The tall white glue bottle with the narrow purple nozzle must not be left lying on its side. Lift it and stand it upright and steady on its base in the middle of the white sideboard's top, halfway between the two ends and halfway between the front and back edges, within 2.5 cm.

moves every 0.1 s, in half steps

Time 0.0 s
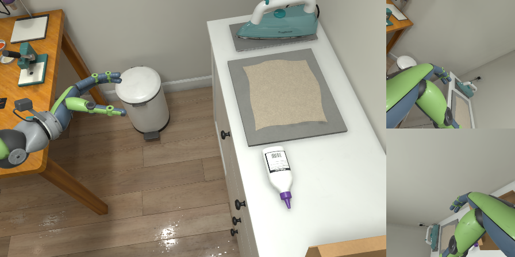C560 R553602258484516597594534510118t515472641i523610644m506610644e490539134 L445639354595518526530474408118t515527641i523390644m506390644e364545281

R499498497 L499498497m500501500
L508500494503504503500t500495502i500506500m500506500
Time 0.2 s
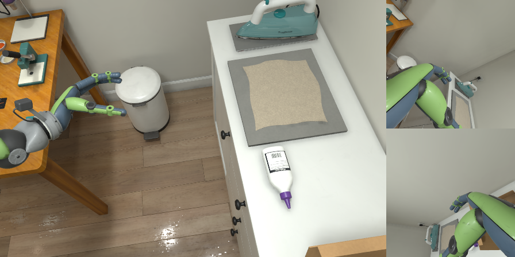C560 R553602258484516597594534510118t515472641i523610644m506610644e490539134 L445639354595518525530474408118t515527641i523390644m506390644e364545281

L523504489509508510500t500490502i500511500m500511500
L539508484515516518500t500491503i500506501m500503500
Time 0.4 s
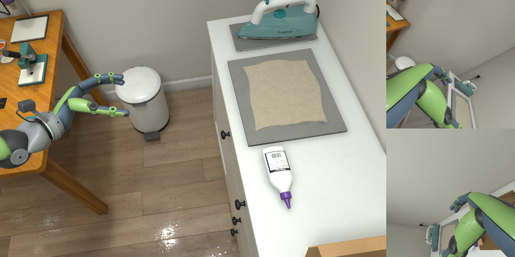C560 R553602258484516597594534510118t515472641i523610644m506610644e490539134 L447639353595520523528478407107t515520643i523398644m506398644e364545282

L554512479521520524500t500498500i500501500m500501500
L562514475524524529500t500499500i500500499m500501500
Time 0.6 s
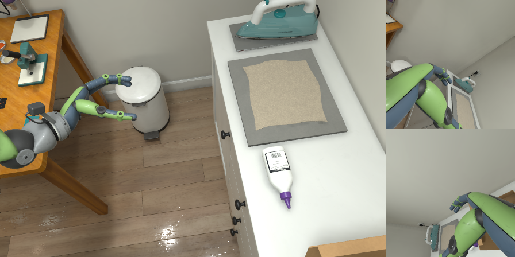C560 R553602258484516597594534510118t515472641i523610644m506610644e490539134 L452641351595526519523485404107t515519643i523397644m506396644e366545283

L567516472526524530500t500489502i500509500m500507500
L567514471526526530500t500499500i500501500m500502500
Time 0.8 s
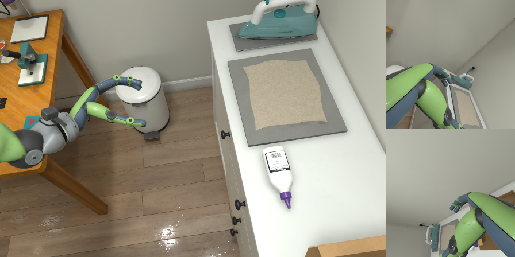C560 R553602258484516597594534510118t515472641i523610644m506610644e490539134 L458643349593534514517494402097t515513645i523402644m506401644e369546284

L567516471526526530500t500496501i500504501m500502500
L569516471526526530500t500505498i500498500m500499500
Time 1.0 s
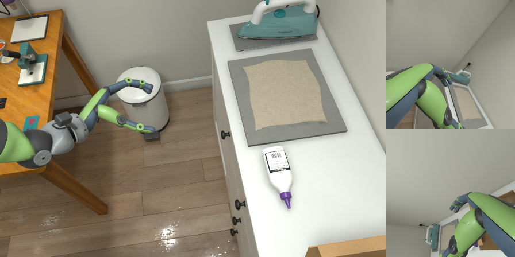C560 R553602258484516597594534510118t515472641i523610644m506610644e490539134 L463644346591541510510503401098t515514644i523402644m506400644e372546286

L569516471525526532500
L570516469525526532500
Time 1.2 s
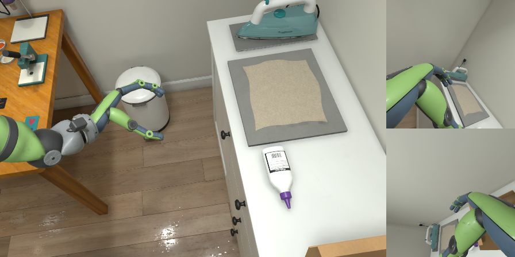C560 R553602258484516597594534510118t515472641i523610644m506610644e490539134 L469647344587549506501511401101t515517643i523401644m506400644e375547287

L572516470527526531500
L572516470527526531500
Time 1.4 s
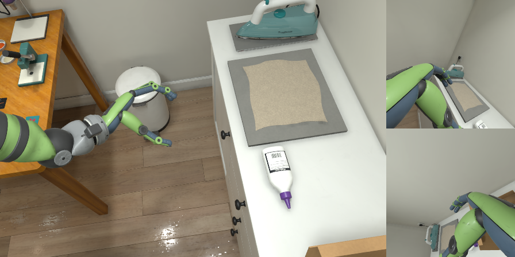C560 R553602258484516597594534510118t515472641i523610644m506610644e490539134 L475649341583556504492518402102t515518643i523401644m506400644e378547287

L572518470526526530500
L570518469525526532500
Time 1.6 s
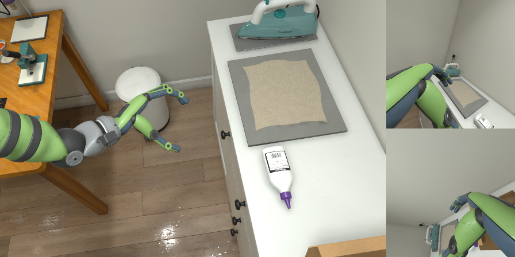C560 R553602258484516597594534510118t515472641i523610644m506610644e490539134 L481651339578563502483524404102t515518643i523401644m506400644e383547288

L570518469526526530500
L570518469526526530500
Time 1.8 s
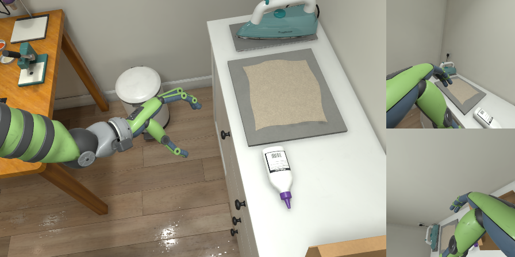C560 R553602258484516597594534510118t515472641i523610644m506610644e490539134 L487653336572570502473529408102t515518643i523401644m506400644e387547288

L570518469526526530500
L572520470527526533500
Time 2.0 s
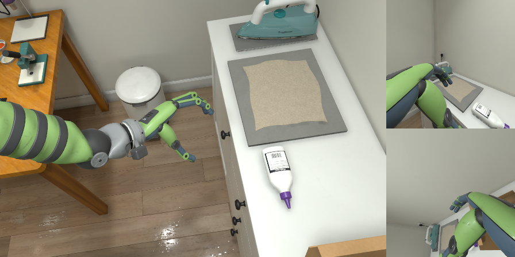C560 R553602258484516597594534510118t515472641i523610644m506610644e490539134 L493655334565576502464533413102t515518643i523401644m506400644e392548287

L572520470527526533500
L572520470527526531500
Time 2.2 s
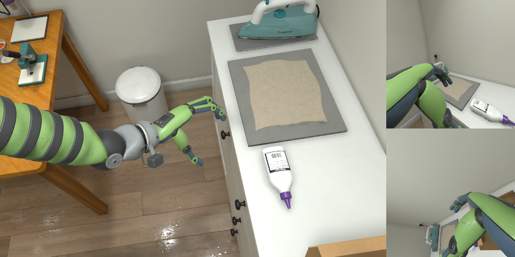C560 R553602258484516597594534510118t515472641i523610644m506610644e490539134 L498657331557582503454536419102t515518643i523401644m506400644e398548286

L572522470526526530500
L572522470526524530500
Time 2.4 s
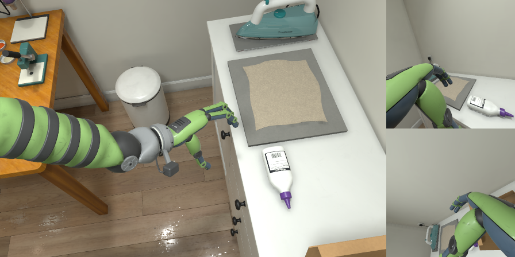C560 R553602258484516597594534510118t515472641i523610644m506610644e490539134 L504659329550586505445537426102t515518643i523401644m506400644e404549284

L572524470526524530500e587510458
L572524470526526530500e589512451
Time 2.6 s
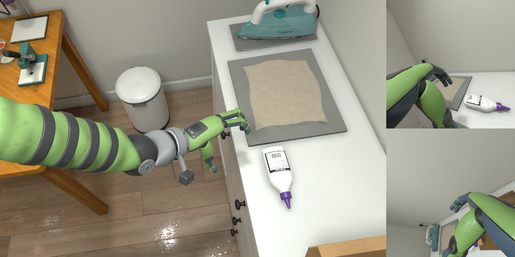C560 R553602258484516597594534510118t515472641i523610644m506610644e490539134 L510662327543590508436537432102t515518643i523401644m506400644e411550281

L570526469527526531500e590516449
L570526469527526531500
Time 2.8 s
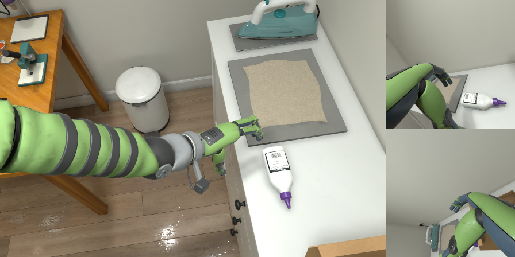C560 R553602258484516597594534510118t515472641i523610644m506610644e490540133 L516664325535593512428535441102t515518643i523401644m506400644e418551277

L569528471527526531500
L569530471526526530500
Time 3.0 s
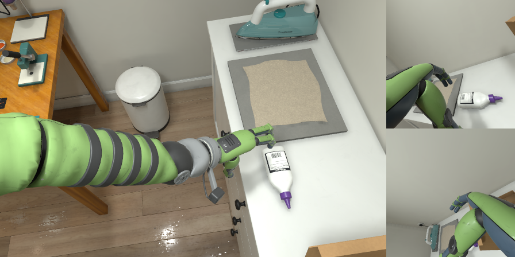C560 R553602258484516597594534510118t515472641i523610644m506610644e490539133 L521667323528594517420533449102t515518643i523401644m506400644e426553273

L569532473526524530500
L569534473526524530500
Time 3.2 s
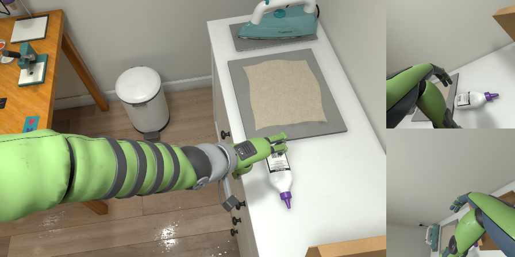C560 R553602258484516597594534510118t515472641i523610644m506610644e490539133 L527670321521595522414529457102t515518643i523401644m506400644e433555268

L568536475527526531500
L567538479527526531500
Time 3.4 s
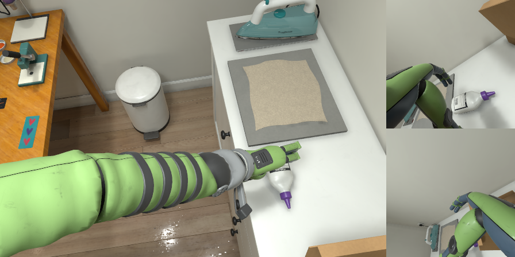C560 R553602258484516597594534510118t515472641i523610644m506610644e490539133 L533673319514595528409523466102t515518643i523401644m506400644e440559262

L562542479526526530500
L554544485524524528500
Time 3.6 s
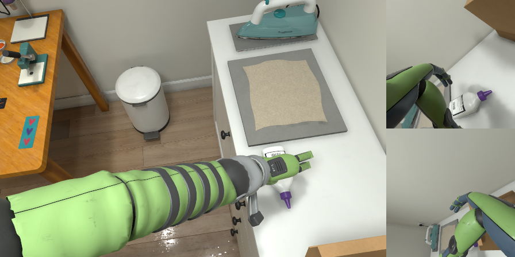C560 R553602258484516597594534510118t515472641i523610644m506610644e490539133 L538677318508594534405517475102t515518643i523401644m506400644e447564257

L546544491521520524500
L532542499518518521500
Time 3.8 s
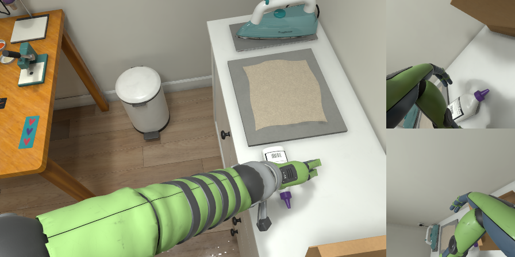C560 R553602258484516597594534510118t515472641i523610644m506610644e490539133 L542681317503592540402511481102t515518643i523401644m506400644e453568254

L520536503515514518500
L509526505511510512500
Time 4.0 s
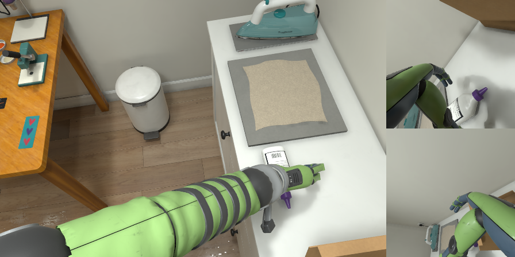C560 R553602258484516597594534510118t515472641i523610644m506610644e490539133 L543684318500590544401507486102t515518643i523401644m506400644e456572252

L501514503506506506500
L499504502
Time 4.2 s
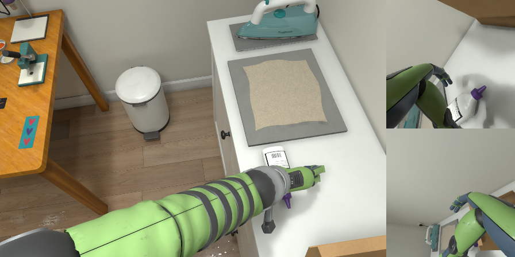C560 R553602258484516597594534510118t515472641i523610644m506610644e490539133 L544685318499589545401505488102t515518643i523401644m506400644e458574252

hold
hold
hold
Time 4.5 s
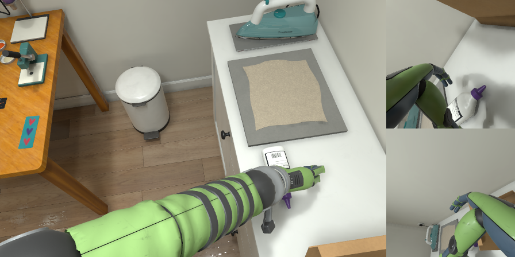C560 R553602258483516597594534510118t515472641i523610644m506610644e490539133 L544685318499589545401505488102t515518643i523401644m506400644e458574252

hold
hold
L496496501
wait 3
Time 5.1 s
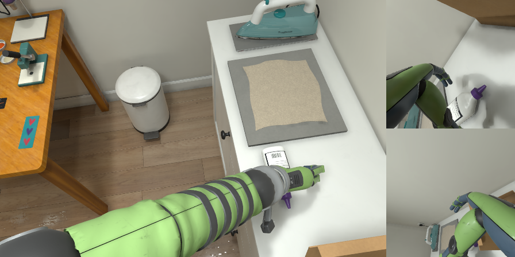C560 R553602258483516597594534510118t515472641i523610644m506610644e490539133 L543685318499589545401505488102t515518643i523401644m506400644e458574252

L497516508
L497534516
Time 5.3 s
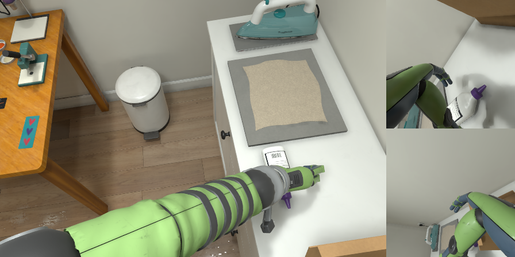C560 R553602258483516597594534510118t515472641i523610644m506610644e490539133 L543686319499589545401505488102t515518643i523401644m506400644e458574252

L498554525
L499562527
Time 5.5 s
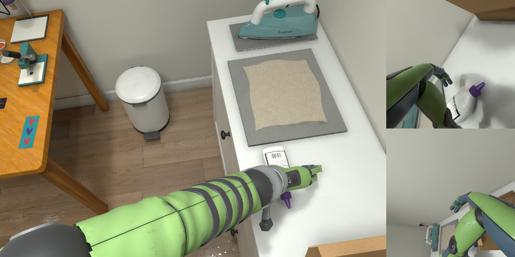C560 R553602258483516597594534510118t515472641i523610644m506610644e490539133 L543690320499589545401505488102t515518643i523401644m506400644e459577254

L498560529
L497554527
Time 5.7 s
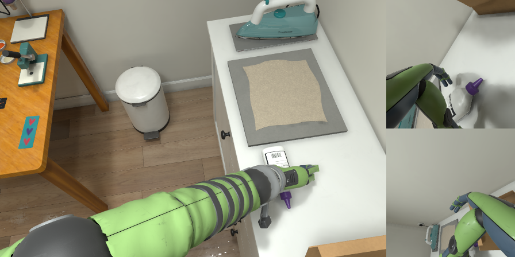C560 R553602258484516597594534510118t515472641i523610644m506610644e490539133 L544695323499589545401505488102t515518643i523401644m506400644e461581257

L497544522
L499534516
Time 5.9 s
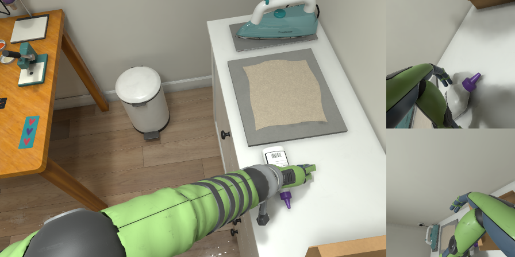C560 R553602258484516597594534510118t515472641i523610644m506610644e490539133 L543700325499589545401505488102t515518643i523401644m506400644e463584259

L499520510
hold
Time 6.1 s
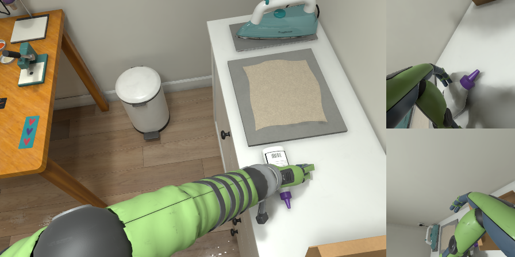C560 R553602258483516597594534510118t515472641i523610644m506610644e490539133 L543702326499589545401505488102t515518643i523401644m506400644e463586260

hold
hold
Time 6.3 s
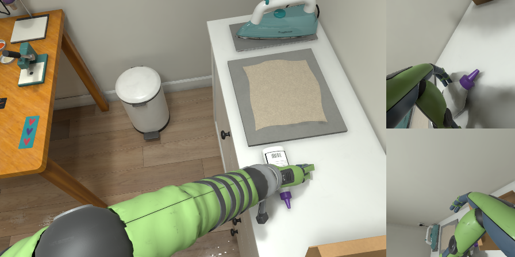C560 R553602257483516597594534510118t515472641i523610644m506610644e490539133 L544702326499589545401505488102t515518643i523401644m506400644e463586260

Lt500496503i500505500m500506500
Lt500491502i500510500m500511500
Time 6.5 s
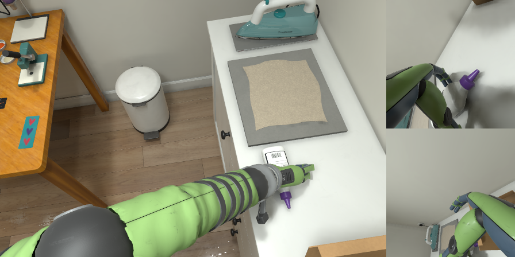C560 R553602258483516597594534510118t515472641i523610644m506610644e490539133 L544702326499589545401505488099t514518644i523404644m506404644e463586260

Lt500489500i500511500m500512500
Lt501493499i500511500m500512500
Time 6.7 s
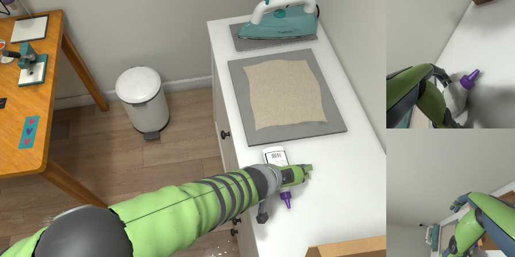C560 R553602258483516597594534510118t515472641i523610644m506610644e490539133 L544702326499589545401505488085t514511644i523411644m506412644e463586260

Lt502494499i500512500m500512500
Lt501492501i500512500m500512500
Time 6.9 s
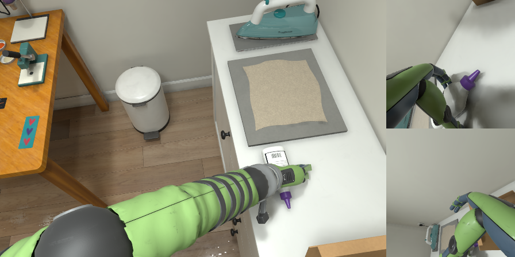C560 R553602258483516597594534510118t515472641i523610644m506610644e490539133 L544702326499589545401505488078t514512646i523418644m506419644e463586260

Li500511500m500505500
Lt501497499i500505500m500498500
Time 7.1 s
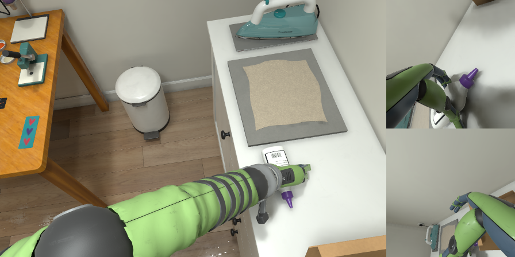C560 R553602258483516597594534510118t515472641i523610644m506610644e490539133 L544702326499589545401505488075t514510643i523420644m506418645e463586261

Li500504499m500505498
Lt501485505i499512497m500511497
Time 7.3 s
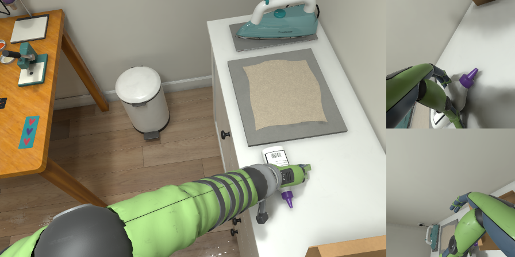C560 R553602258483516597594534510118t515472641i523610644m506610644e490539133 L544702326500589545401506488076t515511643i523421644m506419644e463586261

Lt501471506i499520495m500514496
Lt501466506i498522495m500514497
Lm500515496
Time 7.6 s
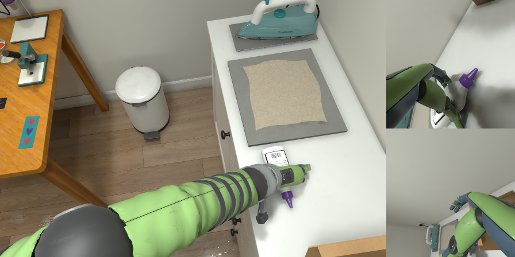C560 R553602258483516597594534510118t515472641i523610644m506610644e490539133 L544702326499589545401505488071t515506645i523422644m506419644e463586261

Lt501471504
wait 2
L497482501496498501500
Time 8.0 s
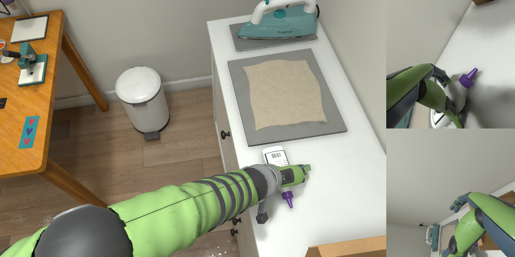C560 R553602258483516597594534510118t515472641i523610644m506610644e490539133 L544702326499589545401505488070t514505646i523422644m506419644e463586261

L497466503490496499500
L501452504478492497500
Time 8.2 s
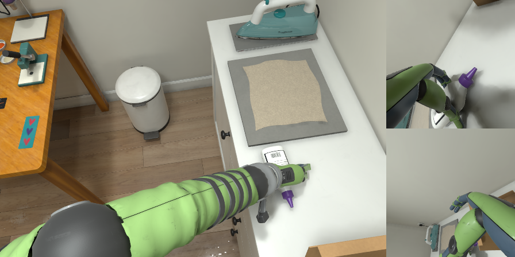C560 R553602258483516597594534510118t515472641i523610644m506610644e490540133 L544701326499590544401505487070t514505646i523422644m506419644e462585262

L504450506467490493500
L509448505458488492500
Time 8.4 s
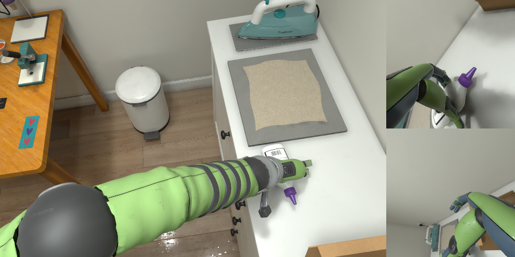C560 R553602258483516597594534510118t515472641i523610644m506610644e490540133 L544697326499593536401505484069t514505646i523421644m506419644e458582268

L508450507456488491500
L513450507455486489500
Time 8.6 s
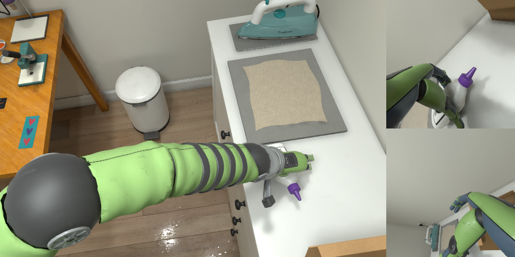C560 R553602258483516597594534510118t515472641i523610644m506610644e490540133 L545694326500597524402505480069t514505646i523421644m506419644e453580277

L513452505455486489500
L516456503454486486500
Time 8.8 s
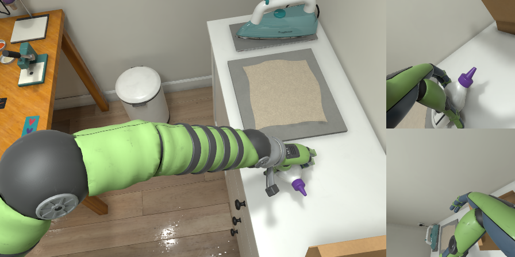C560 R553602258484516597594534510118t515472641i523610644m506610644e490540133 L546690326502599511403505475069t514505646i523421644m506419644e449581284

L518458504455486484500t500473503
L520462505455486484500
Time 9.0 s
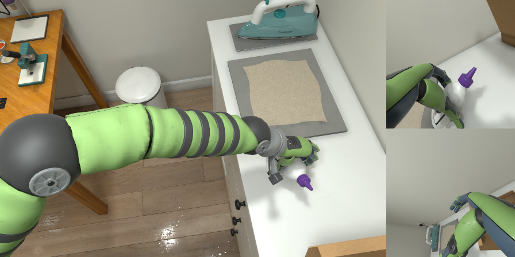C560 R553602258483516597594534510118t515472641i523610644m506610644e490540133 L548687325506600498405505470070t514505646i523421644m506419644e445582291

L522464503455486484500
L525468502455486482500
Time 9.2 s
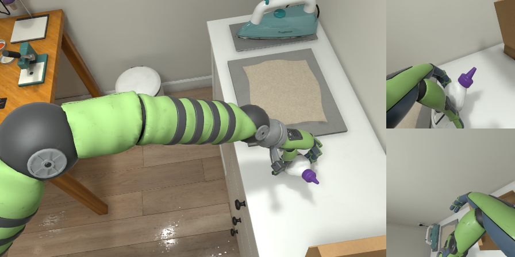C560 R553602258483516597594534510118t515472641i523610644m506610644e490540133 L550684325511598485406505466070t514506645i523421644m506419644e442585296

L528474499455486482500
L528478499458486481500
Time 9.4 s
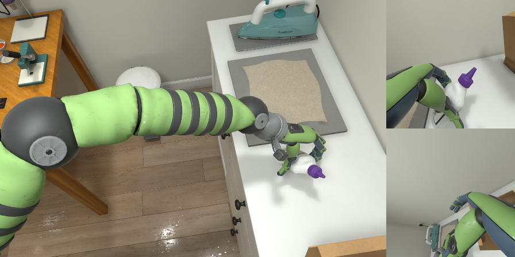C560 R553602258483516597594534510118t515472641i523610644m506610644e490540133 L553682324516595473408505461070t513506645i523421644m506419644e440589301

L530480500458486481500
L530484498459486479500
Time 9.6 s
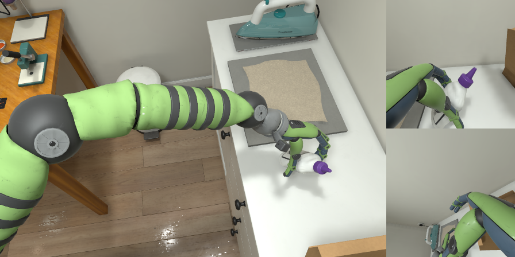C560 R553602258483516597594534510118t515472641i523610644m506610644e490540133 L556680324522590463410505457070t513506645i523421644m506419644e438593305

L530486498457486479500t502473504m500516496
L531492496457486477500
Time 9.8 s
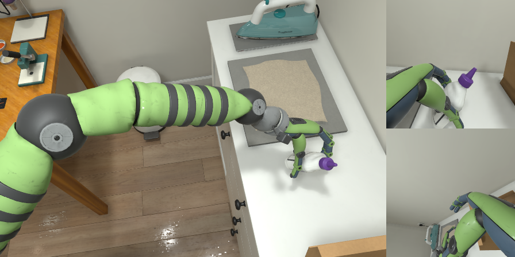C560 R553602258483516597594534510118t515472641i523610644m506610644e490540133 L560679323529583453412504453070t513506645i523421644m506419644e437598309

L533498497459486477500
L534504495460486475500
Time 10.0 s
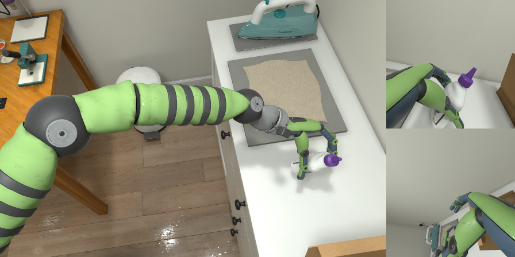C560 R553602258483516597594534510118t515472641i523610644m506610644e490540133 L563678322536575445414504449070t514505646i523421644m506419644e436604312

L532510494460486475500
L527516495462488474500
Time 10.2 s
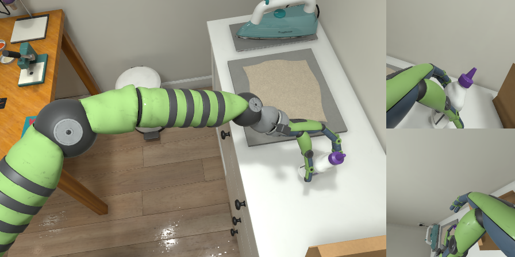C560 R553602258483516597594534510118t515472641i523610644m506610644e490540133 L566678321543565438417503445070t513505646i523421644m506419644e435611315

L523520495466488477500
L516526497473490480500
